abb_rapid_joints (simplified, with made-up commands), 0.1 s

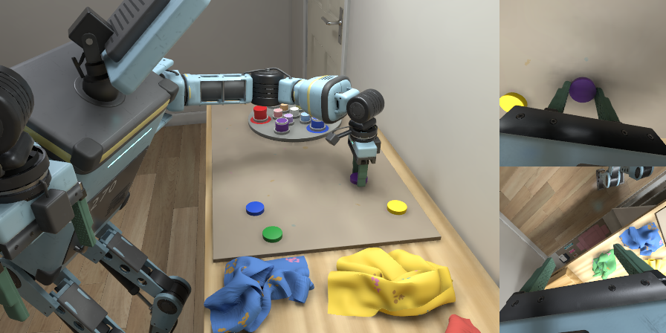R joints 40 119 23 112 130 -104 32, 342 -403 1125, 0 0 -100, 0 100 0, 110. L joints 111 40 -75 69 79 -95 47, 633 334 831, 0 0 -100, -34 94 0, 46. Torso joints 333. Base. Camera 700 -668 1484, -30 79 -53, 95 32 -6
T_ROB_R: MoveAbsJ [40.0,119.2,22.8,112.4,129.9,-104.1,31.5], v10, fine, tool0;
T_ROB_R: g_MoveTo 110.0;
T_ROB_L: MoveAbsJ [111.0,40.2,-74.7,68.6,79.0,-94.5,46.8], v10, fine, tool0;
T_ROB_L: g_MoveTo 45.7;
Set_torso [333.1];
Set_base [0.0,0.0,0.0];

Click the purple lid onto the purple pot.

T_ROB_R: MoveAbsJ [40.1,119.2,22.8,112.5,130.0,-104.1,31.6], v10, fine, tool0;
T_ROB_L: MoveAbsJ [111.9,44.8,-73.3,74.5,80.3,-97.3,48.1], v300, fine, tool0;
T_ROB_L: g_MoveTo 36.0;
Set_base [-0.1,0.1,0.0];
